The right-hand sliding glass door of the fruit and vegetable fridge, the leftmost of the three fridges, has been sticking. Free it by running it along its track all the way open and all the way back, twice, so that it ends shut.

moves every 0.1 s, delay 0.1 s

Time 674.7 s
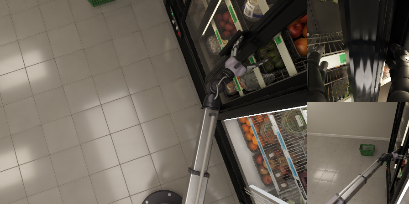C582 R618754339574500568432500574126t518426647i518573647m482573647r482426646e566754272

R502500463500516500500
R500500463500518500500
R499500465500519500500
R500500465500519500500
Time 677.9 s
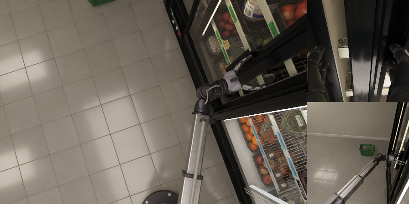C582 R619754320591500542458500591126t518426647i518572647m482572648r482426646e559754270

R491502546500485500500i500523488m500524487
R485502547500484500500
R479502548500481500500
R473502547500479500500m500524486
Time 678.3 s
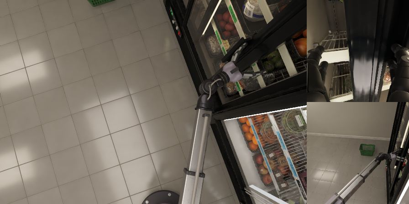C582 R616754336581500559441500581126t518426647i518573646m482573647r482426646e561754275

R471501545500478500500i500522488
R471502544500479500500
R478501538500481500500i500497502m500498501
R482499532500481500500i500484509m500483509
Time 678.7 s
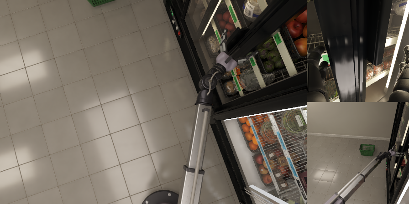C582 R605755352563500577423500563126t518423645i518593636m482594635r482423645e561754279

R479500538500479500500i500483510m500482511r500508504
R477503546499476499500t499518509i500489506m500488506r500518509
R477503550499474498500t499528514r500528514
R479503550499473498500t498533516i500497501m500497501r500533516
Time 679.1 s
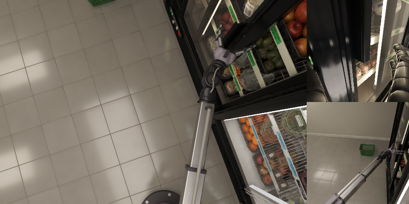C582 R597754364542500591409499542126t519408637i518575646m482575646r482408637e565754285

R481502549500473499500t498534514r500534515
R481501546500473499500t499532511r500532512
R479501543500474499500r500528509
R476501537500476499500r500524507
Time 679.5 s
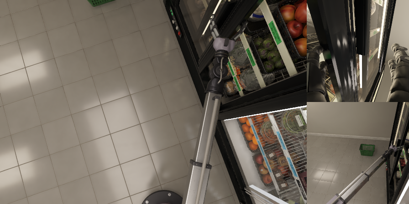C582 R591754378518500598402500518126t519426646i518574647m482574646r482426647e572754292

R473501532500479500500t499516504
R474501527500485500500t499513503
R478501524500490500500t499511503r500517504
R485501517t500506502r500512502
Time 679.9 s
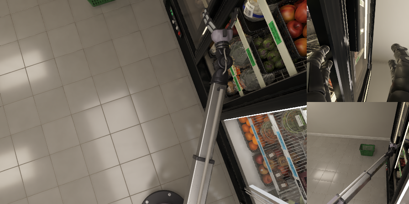C582 R581754390497500600400500497120t517438650i518574647m482574646r482438651e577754305

R493500509t500500501r500506501
R499502507500503499500t500498500r500504501
R506502504500509499500t500497499r500503501
R508501502500507499500t500496498r500501500
